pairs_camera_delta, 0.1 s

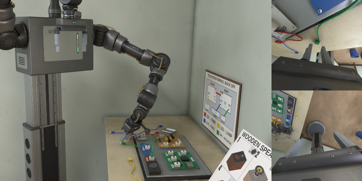R -264 -171 1223, -2 98 21, -73 13 -67, 110. L -64 264 1638, -45 75 48, -58 16 -80, 30. Base. Camera 640, 2 -98 -21

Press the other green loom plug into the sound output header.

R: position x=-1 y=+1 z=-2 rotation rx=+0.1 ry=+0.0 rz=+0.0 | L: position x=+1 y=+14 z=+3 rotation rx=-0.1 ry=+0.1 rz=+0.0 | base forward=+0 left=+0 turn_left=+0.0
